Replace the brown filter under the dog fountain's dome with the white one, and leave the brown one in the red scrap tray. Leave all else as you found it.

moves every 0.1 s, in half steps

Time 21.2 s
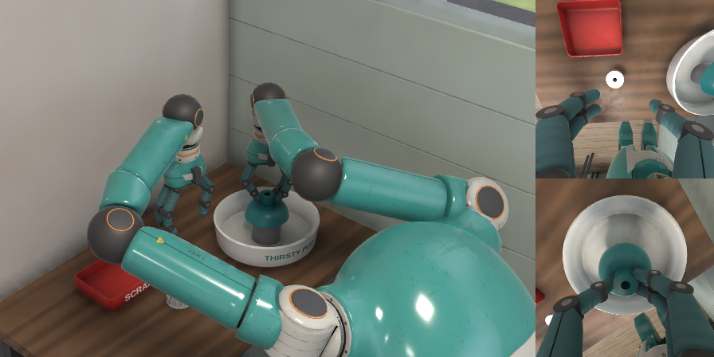C533 R504774653500600500595500530023t500479645i512519646m488520646e525715580 L465758607500600500573500568068t500543646i512458647m488458647e442716537

R502496501498400499500e499502502
R502496501500400500500
R502496501500400500500
R502496501500406500500
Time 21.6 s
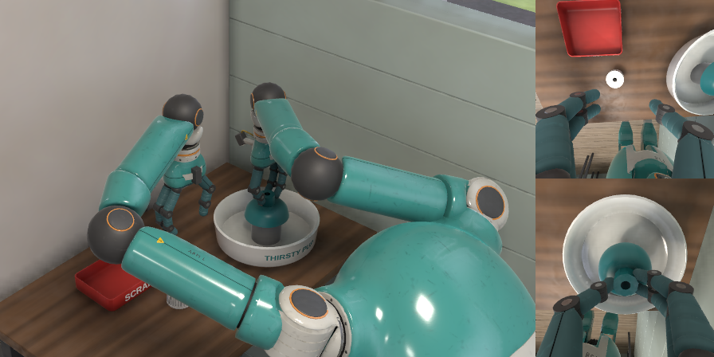C533 R504774653500600500549500587023t500479645i512519646m488520646e525714581 L465758607500600500573500568068t500543646i512458647m488458647e442716537

R501496503500416500500
R501496503500436500500
R501496503500456500500
R501496503500478500500
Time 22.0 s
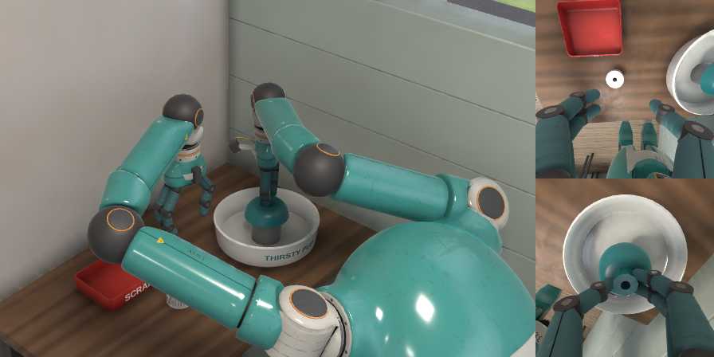C533 R504774653500600500509500600023t500479645i512519646m488520646e526713581 L465758607500600500573500568068t500543646i512458647m488458647e442716537

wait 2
Rt500518493i500488496m500487496
R501498503t500506498i500496499m500495499
R501498503500506500500t500499500i500501500m500501500
R501500503500510500500t500498500i500502500m500502500
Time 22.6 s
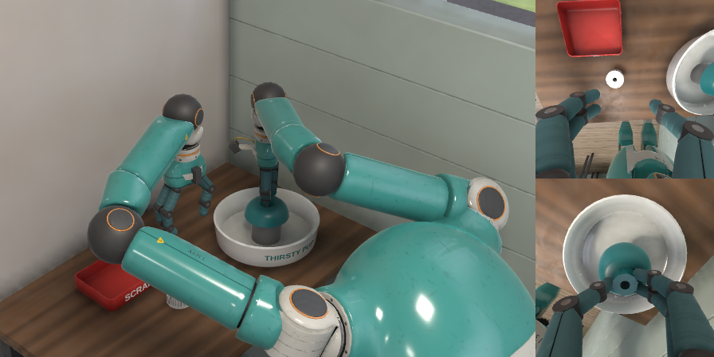C533 R504774653500600500509500600025t500477645i512519646m488521646e526712581 L465758607500600500573500568068t500543646i512458647m488458647e442716537

R500500500500520500500t500498500i500503500m500503500
R500502500500536500500t500497500i500504500m500504500
R500502500500566500500t500493499i500510500m500507500
R500502500500592500500t500494500i500508500
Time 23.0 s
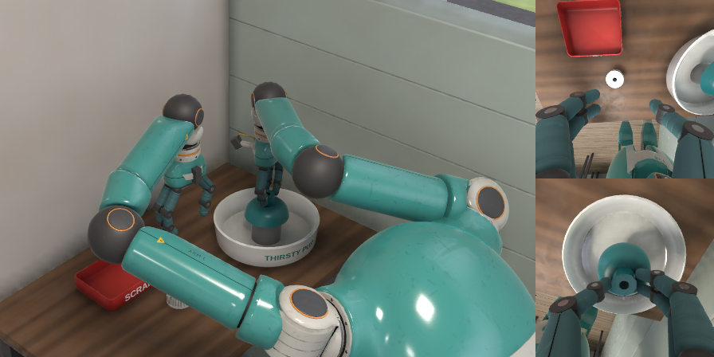C533 R504774653500600500538500592034t500473645i512524646m488525646e525714581 L465758607500600500573500568068t500543646i512458647m488458647e442716537

R500500500502602501500m500505500e497510497
R500500500502604501500
R501500498500604500500
R499500497500604500500
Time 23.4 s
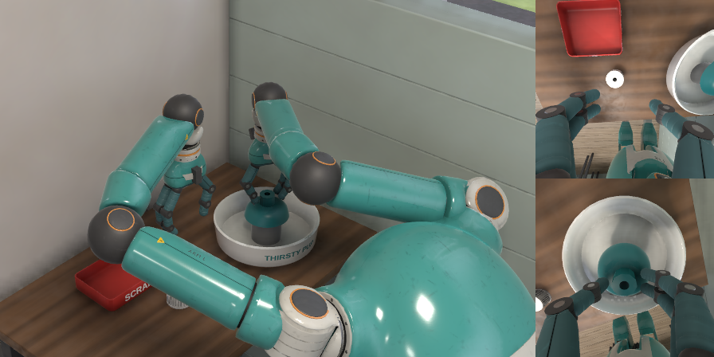C533 R504774653500600500592500539043t500469645i512530646m488530646e524717580 L465758607500600500573500568068t500543646i512458647m488458647e442716537

R498500499500606500500
R500500500500606500500
R500500500500604500500
R500500500500604500500
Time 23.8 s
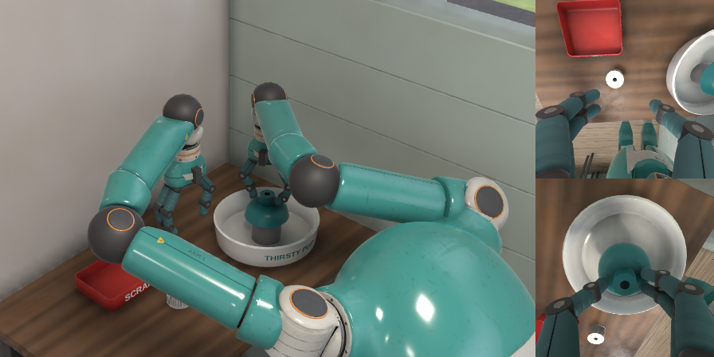C533 R504774653500600500592500462043t500469645i512530646m488530646e524718580 L465758607500600500573500568068t500543646i512458647m488458647e442716537

R500500500500606500500
R500500500500606500500
R500500500501606498500
R500500500501606498500
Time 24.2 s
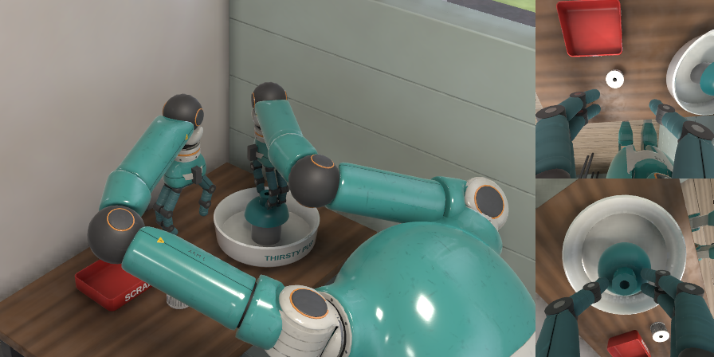C533 R504774653500600500537500407043t500469645i512530646m488530646e524718580 L465758607500600500573500568068t500543646i512458647m488458647e442716537

R500500500502604501500
R502500501502604501500
R502500501500606500500
R500500500500606500500
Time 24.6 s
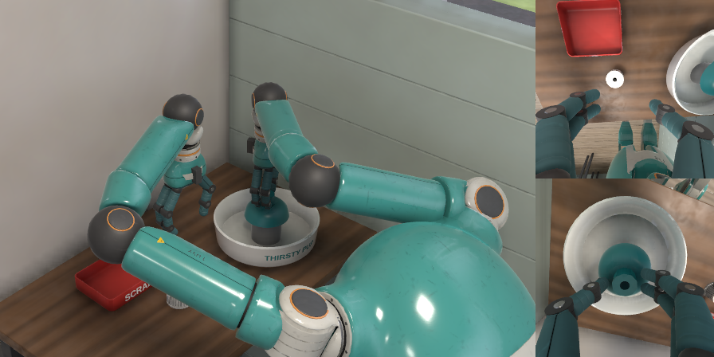C533 R504774653500600500459500409043t500469645i512530646m488530646e524718580 L465758607500600500573500568068t500543646i512458647m488458647e442716537

R498500499500604500500
R500500500500604500500
R500500500500606500500
R500500500502604501500
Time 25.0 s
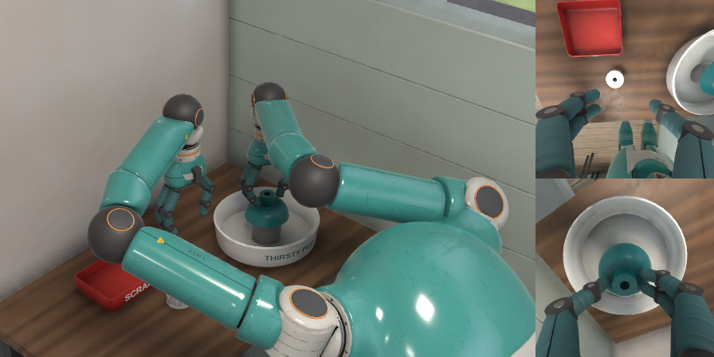C533 R504774653500600500406500465043t500469645i512530646m488530646e524718580 L465758607500600500573500568068t500543646i512458647m488458647e442716537

R500500500502594501500
R500500500500580500500
R500500500500558500500
R500500500500536500500t500504500i500496500m500497500
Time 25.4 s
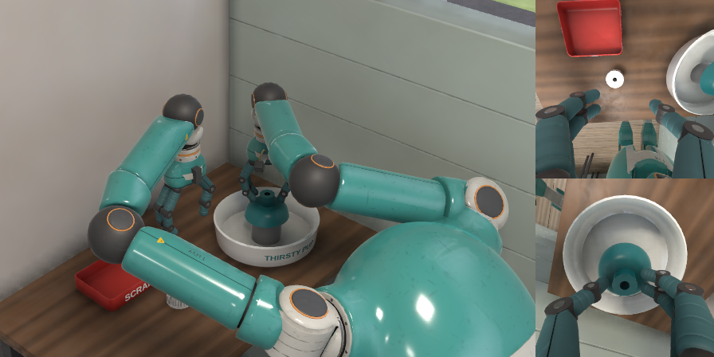C533 R504774653500600500403500524043t500469645i512530646m488530646e524718580 L465758607500600500573500568068t500543646i512458647m488458647e442716537

R500500500500520500500t500512500i500489500m500489500
R500500500500508500500t500512500i500489500
Rt500512500i500489500m500489500
R500498500500498500500t500502499i500500499m500501500
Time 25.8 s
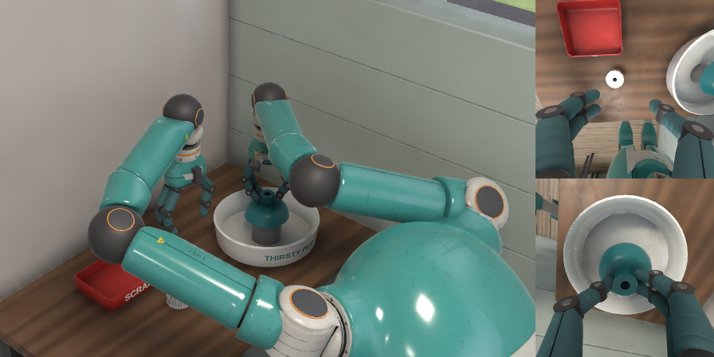C533 R504774653500600500406500533026t500478646i512521647m488521646e524718580 L465758607500600500573500568068t500543646i512458647m488458647e442716537

R499498502500490500500t500511495i500494497m500496498
R497498501500480500500t500520491i500487495m500488495
R497496501500460500500t500524489i500483494m500484494e504488501
R497496501500438500500m500486495
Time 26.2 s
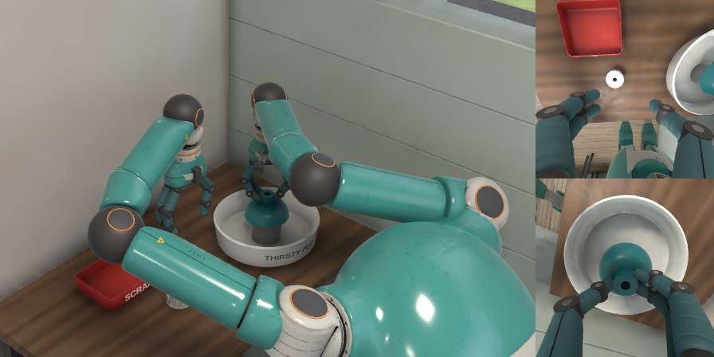C533 R504774653500600500401500517023t500479645i512520646m488519646e524717580 L465758607500600500573500568068t500543646i512458647m488458647e442716537

R497496501499416502500t500524489i500482494m500484495e506482502
R497494501499398502500
R498494499500390500500e500500500
R498496499500390500500
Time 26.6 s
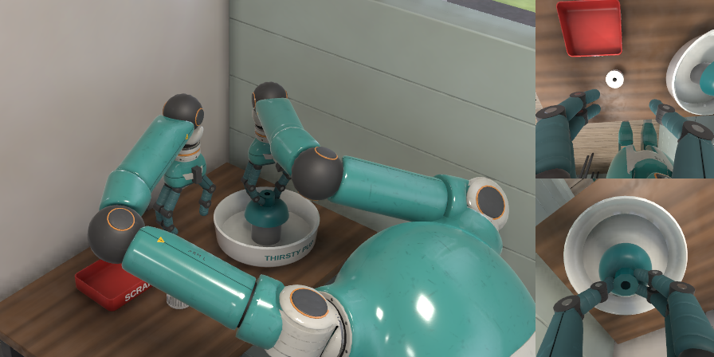C533 R504774653500600500414500448023t500479645i512520646m488519646e525715581 L465758607500600500573500568068t500543646i512458647m488458647e442716537

R498496499500390500500
R498496499500390500500e500500500
R498496499500390500500
R499496497500390500500
